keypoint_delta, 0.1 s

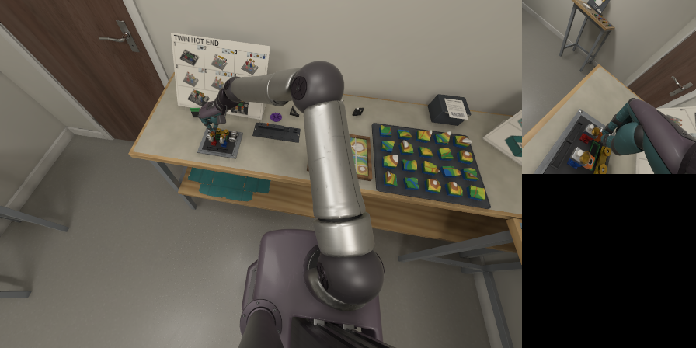R -197 693 572, -3 100 1, -98 -3 19, 0, tips 14 39 125, 17 50 125, 6 43 74, -10 40 66, -21 39 59. Base. Camera 790, 0 88 47, 100 0 0

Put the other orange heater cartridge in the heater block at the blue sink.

R513479502500501507500500507t500499499i499506501m500500500r500500499l500500500 B500500500
